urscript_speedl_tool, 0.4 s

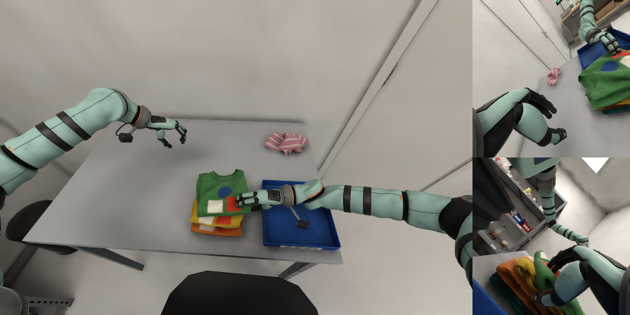R 25 519 235, -71 71 0, -71 -71 0, 44, tips 12 11 104, 18 68 105, 4 68 105. L -202 413 410, 9 100 0, -88 8 -47, 30, tips 13 -18 104, 17 -60 105, 3 -60 105. Base. Camera 595, -1 77 64, 100 1 0

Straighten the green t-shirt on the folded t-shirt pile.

speedl(in_tool([0.000, 0.001, 0.000, -0.18, 0.00, 0.00]), a=5) # right
rq_move(138) # right
set_thumb([0.002, 0.013, 0.000]) # right
set_index([0.000, -0.011, 0.000]) # right
set_middle([0.000, -0.010, 0.000]) # right
speedl(in_tool([0.000, 0.000, 0.000, 0.00, 0.00, 0.00]), a=5) # left
rq_move(162) # left
set_thumb([0.000, 0.000, 0.000]) # left
set_index([0.000, 0.000, 0.000]) # left
set_middle([0.000, 0.000, 0.000]) # left
set_base([0.000, 0.000, 0.000])
